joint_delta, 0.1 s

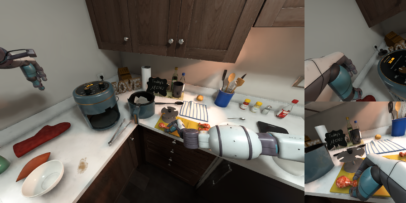R joints 77 55 -101 120 2 -56 148, 643 -120 937, 37 59 -72, 85 -53 0, 13, tips 22 31 154, 24 74 156, 9 55 93. L joints 15 108 4 120 61 -66 73, 599 550 1330, 21 13 -97, -82 -51 -25, 49, tips 22 -23 153, 30 -93 154, 6 -93 154. Torso joints 552. Base. Head 0 36. Camera 138 0 1547, 81 0 -59, 0 -100 0

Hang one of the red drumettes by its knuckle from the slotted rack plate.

R505499498501511496492487t500504499i500496499m500500500 L500500500500500500500499t500500500i500500500m500500500 B500500500
